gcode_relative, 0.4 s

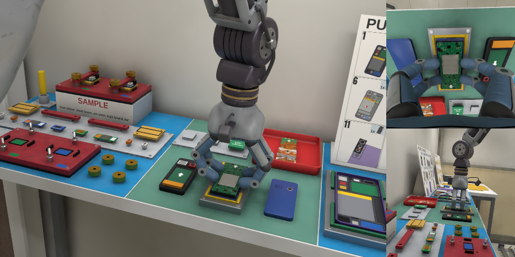R 753 -180 19, 0 0 -100, 0 100 0, 35, tips 19 -26 130, 18 25 130, -18 25 131, -18 -25 131. Camera 141 -288 391, 87 26 -41, 31 -95 6

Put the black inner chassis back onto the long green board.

G91 G1 X0.0 Y18.7 Z28.8 A0.0 B0.0 C0.0 S39.5
M100 (thumb) 0.0 -1.3 -0.4
M100 (index) 0.0 1.1 0.1
M100 (middle) 0.0 1.0 0.1
M100 (ring) 0.0 -2.5 0.1
